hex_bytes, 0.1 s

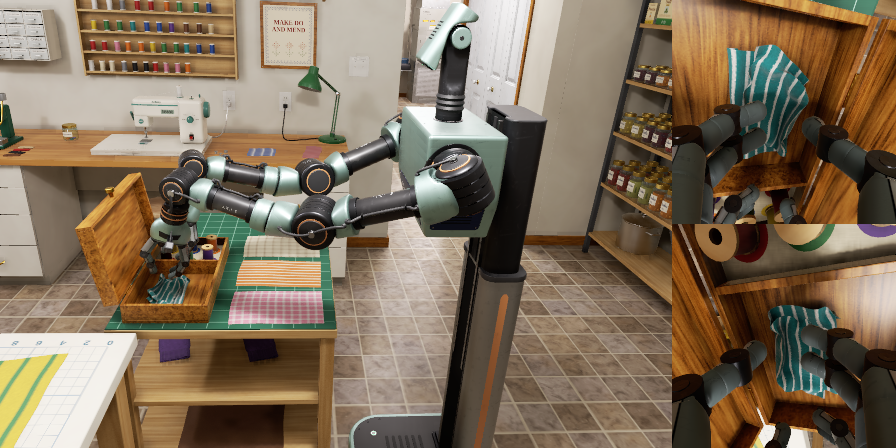R -404 623 1237, -26 96 -12, 96 25 -8, 26, tips 0 -22 146, 12 21 147, -12 21 147. L -397 623 1133, -27 96 10, -95 -25 -18, 26, tips 0 23 146, 12 -21 147, -12 -21 147. Base. Camera 1582, 1 40 92, 100 -3 0

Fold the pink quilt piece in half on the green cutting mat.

80783F7AC7AC81D811CB08008008008008008008008008008087C67AC85880A7F6C95800800800800800800800800800800800800
